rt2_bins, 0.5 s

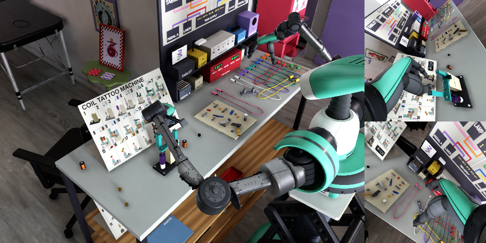R 470 -262 1198, 0 0 -100, 99 17 0, 96, tips 15 -12 123, 21 106 124, 4 106 125, -13 107 122, -28 104 102. L 546 292 1111, 23 -8 -97, -34 93 -16, 15, tips 15 -25 125, 15 -66 126, 7 -43 74, -10 -41 66, -22 -39 59. Base. Camera -147 971 1950, 51 -57 -65, -75 -67 0

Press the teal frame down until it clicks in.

0 128 128 128 128 128 128 0 128 128 128 128 128 128 128 128 128 128 128 128 128 128 128 127 128 124 108 105 192 236 128 126 127 128 130 128 128 128 128 128 128 128 128 128 128 128 128 128
